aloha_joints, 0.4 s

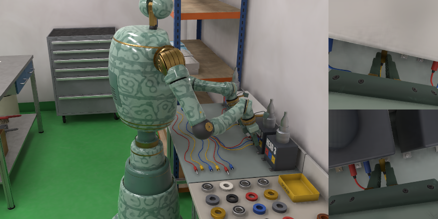R joints 18 30 -23 100 51 -100 67, 473 -295 58, 34 -8 -94, -19 -98 1, 12. L joints 43 -8 -52 61 42 -85 65, 521 -70 58, 33 -18 -93, -19 -97 12, 12. Torso joints 393. Base. Camera -470 -1634 908, 30 87 -39, 94 -33 0
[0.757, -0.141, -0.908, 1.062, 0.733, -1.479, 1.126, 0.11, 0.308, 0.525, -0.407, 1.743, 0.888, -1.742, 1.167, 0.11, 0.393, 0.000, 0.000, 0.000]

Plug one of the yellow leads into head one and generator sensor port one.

[0.793, -0.161, -0.912, 0.980, 0.708, -1.396, 1.088, 0.00, 0.339, 0.516, -0.415, 1.691, 0.848, -1.682, 1.130, 0.00, 0.393, 0.000, 0.000, 0.000]
